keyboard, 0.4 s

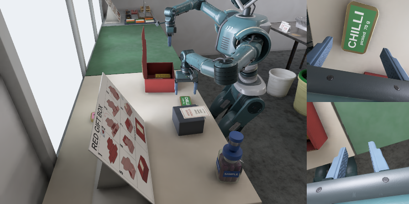R 104 496 1504, 0 100 0, 1 0 100, 40. L 165 611 1023, 0 100 -1, -100 0 -1, 91. Base. Camera 678, -1 55 84, 100 2 0

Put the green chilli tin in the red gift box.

L> d3 f34 w3 e1
